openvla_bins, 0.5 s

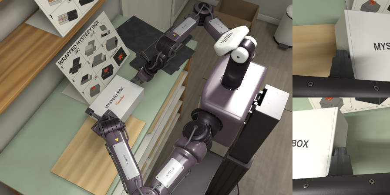R -70 -79 1454, -65 42 64, 33 -60 73, 0. L -206 104 1328, -30 -3 95, 65 -74 18, 0. Base. Camera 2192, 0 -57 -82

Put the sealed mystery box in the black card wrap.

171 59 176 128 133 135 1 164 55 178 128 133 136 0 128 128 128
